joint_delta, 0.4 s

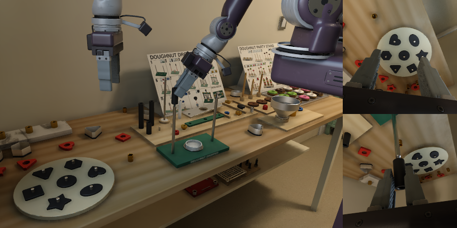R joints -56 40 28 84 4 -5 -4, 369 261 236, 31 45 -84, -82 57 0, 20. L joints 40 37 13 88 0 42 0, 406 480 297, 0 1 -100, -64 77 0, 61. Torso joints 874. Base. Camera -142 841 480, 63 -68 -38, -72 -69 3

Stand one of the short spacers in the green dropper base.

R500513505493496489505494 B500500500
